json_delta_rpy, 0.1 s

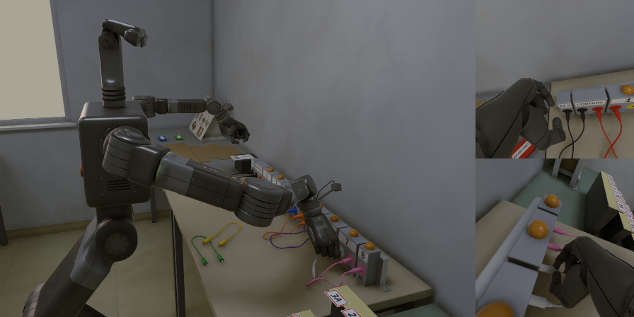R 582 -269 37, 29 4 -95, -10 -99 -7, 0, tips 13 38 105, 18 55 109, 7 45 63, -10 43 56, -22 41 51. L 550 482 194, 11 -30 -95, -94 -34 0, 12, tips 17 -28 107, 18 -66 107, 6 -44 74, -10 -40 66, -21 -39 60. Base. Camera -8 -1104 652, 31 90 -30, 95 -32 1

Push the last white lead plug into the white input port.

{}
